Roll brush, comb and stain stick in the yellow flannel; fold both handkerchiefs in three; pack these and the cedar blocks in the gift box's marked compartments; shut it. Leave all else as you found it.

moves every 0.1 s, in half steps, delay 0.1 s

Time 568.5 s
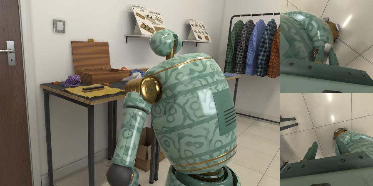C512 R586655572500600500575500433060e634556604 L512696469538591482417542537015e485606419

hold
hold
Le490500499
Le476498503
L500498500e470496505
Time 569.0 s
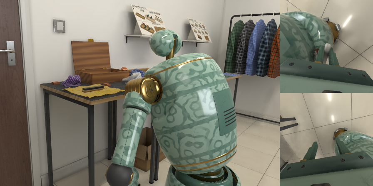C512 R586656572500600500575500433060e634556604 L512696469539591482417542537015e484606419

L491488501504502502500e482494497
L477476505503504505500e489490490
L463462509505508508500
L451450512506512513500
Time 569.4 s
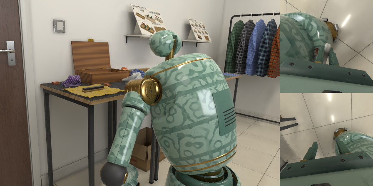C512 R586655572500600500575500433060e634556605 L510693470537592483417540538015e479604419

L443446515506512513500
R500500500 L440450514507512512500
L438454513507510512500
L435458513509508514500
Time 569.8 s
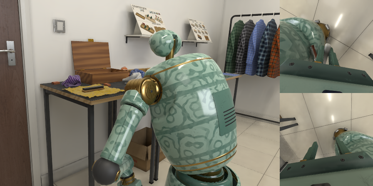C512 R586656572500600500575500433060e634556605 L498682472526595485417530548015e472599416

L436466512511508517500
L435470513514508519500
L433470514514508519500
L427470515516506521500
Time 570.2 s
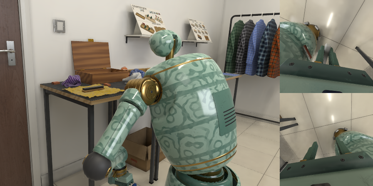C512 R586656572500600500575500433060e634556605 L483674475513599492418515555015e465593413

L424470515516506521500
L424470515514506519500
L424470515514506519500
L424468515514508519500
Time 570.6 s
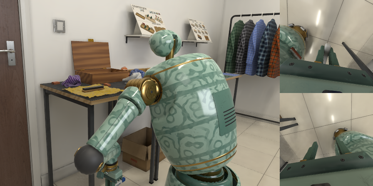C512 R586656572500600500575500433060e634556605 L467667478498600503420497560015e459586410

L424466515514508519500
L424464515514506519500
L427460515514506519500
L430456513514506519500
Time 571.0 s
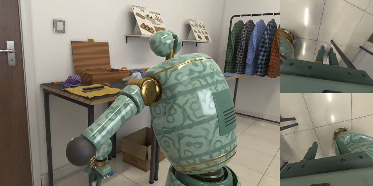C512 R586656572500600500575500433060e634556605 L450660482484598514425479562015e454577408

L433450514514504515500
L438448513512502511500
L442444513509500511500
L446440512509500511500
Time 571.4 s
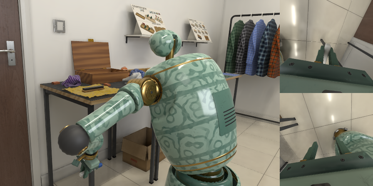C512 R586656572500600500575500433060e634556605 L435649485473593524430464562015e449567406

L448438511509500511500
L451436512508500509500
L452434514508500509500
L451434512508500509500
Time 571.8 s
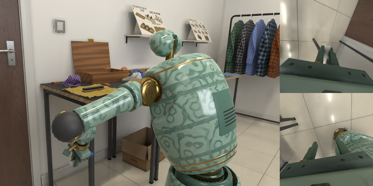C512 R586656572500600500575500433060e634556605 L423636487466589530433455559015e446556405

L453434511508500509500
L453434511508500509500
L454434513508500509500
L452432514508500509500
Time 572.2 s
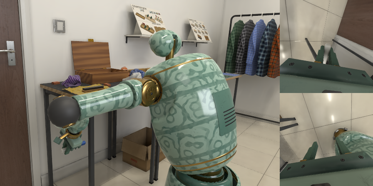C512 R586656572500600500575500433060e634556605 L412621490460585535437447556015e443545405

L454432513508500509500
L459430514508500509500
L463428516508500509500
L464426518508500509500
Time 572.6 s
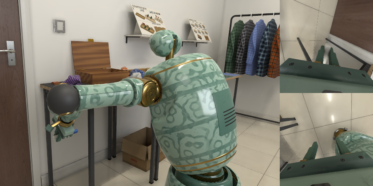C512 R586656572500600500575500433060e634556605 L402606493455580540441439553015e443536405

L470426519507500507500
L473426521506500506500e500508500
L479426523506500506500
L481426526506500506500
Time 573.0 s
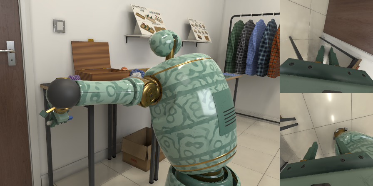C512 R586656572500600500575500433060e634556605 L396590497450575544444434550015e444533405

L484424527506500506500e487598513
L485426526506498506500e480602532
L489424528504500507500e474574545
L490424530504500507500e469548552
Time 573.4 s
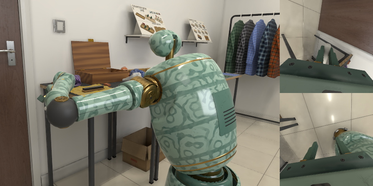C512 R586656572500600500575500433060e634556605 L392573503447571547447429547015e441549409

L494426535506500506500
L499430540507500507500
L510438550
L521448555
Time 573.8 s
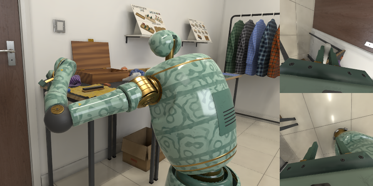C512 R586656572500600500575500433060e634556605 L390557510444566550451425544015e434557422

L528462560500500500500
L538474564499500498500
L543484565499500498500
L546492566498500497500
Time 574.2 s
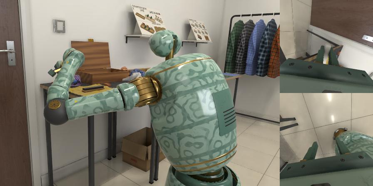C512 R586656572500600500575500433060e634556605 L396549524444566550451425544015e426557439

L547496563498500497500
L548498562498500497500
L548500562498502497500
L549500563498502497500e499488574
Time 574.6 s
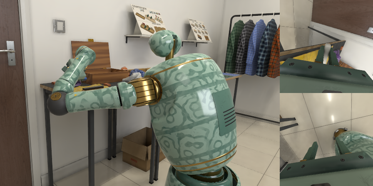C512 R586656572500600500575500433060e634556605 L406548538445569548449427546015e423553455

L548504562497500495500e504488573
L548506562497500495500e507484571
L549510559495500496500e509486567
L551516558495500496500
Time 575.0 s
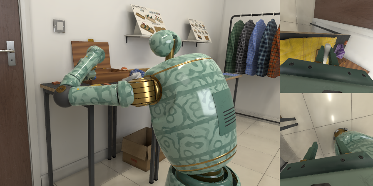C512 R586656572500600500575500433060e634556605 L417549553448572547447430548015e423550471

L546518551497500495500
L538518542497502495500
L529516531497502495500
L521510522498500497500
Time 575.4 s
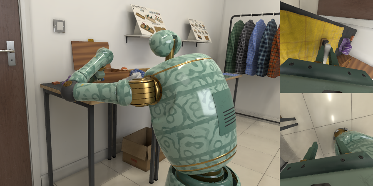C512 R586656572500600500575500433060e634556605 L426553564451575544444434550015e426548484

L514504510499500498500
hold
L502498499
hold
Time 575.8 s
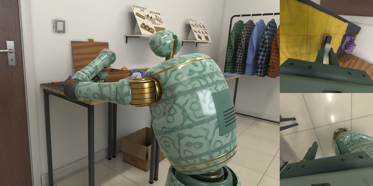C512 R586656572500600500575500433060e634556605 L429555567452576543443435551015e427548487

hold
L500502500
L498506501
L498508501
L500508500
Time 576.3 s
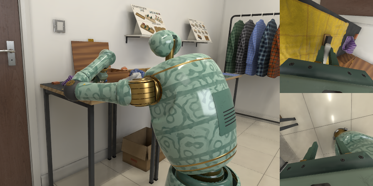C512 R586656572500600500575500433060e634556605 L429556568452576543443435551015e428548487

L500510500
L500510500
L500510500
L500508500
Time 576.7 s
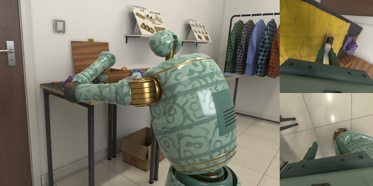C512 R586656572500600500575500433060e634556605 L429558568452576543443435551015e428550487

L500508500
L498510501
L498510501
L500510500
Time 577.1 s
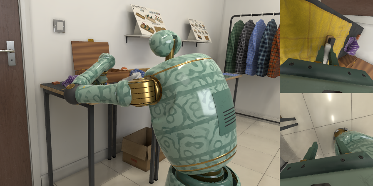C512 R586656572500600500575500433060e634556605 L428561568452576543443436551015e428552487

L500508500
L499510498e504514502
L500510500
L500506500
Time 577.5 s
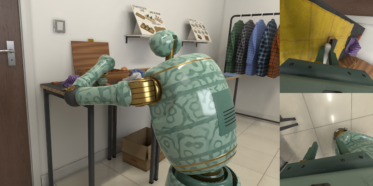C512 R586656572500600500575500433060e634556605 L428563568452577543443436551015e428555486

L500504500
hold
hold
L502498499500500500511
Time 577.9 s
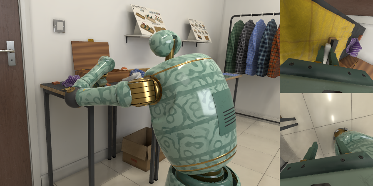C512 R586656572500600500575500433060e634556605 L428564569452576543443435551015e428556486

hold
L502498499
L502500499
L503498498
